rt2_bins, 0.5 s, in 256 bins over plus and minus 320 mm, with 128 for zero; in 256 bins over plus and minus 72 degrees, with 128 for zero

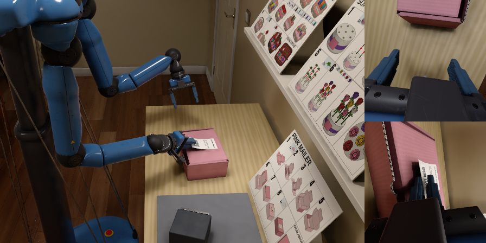R 497 32 107, 72 56 -41, 47 4 88, 10. L 498 263 171, 25 -33 -91, -97 -7 -24, 94. Base. Camera 321 -1268 1049, 9 84 -54, 100 -10 1

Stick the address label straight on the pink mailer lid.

0 124 125 131 128 128 128 227 128 128 128 128 128 128 0 128 128 128
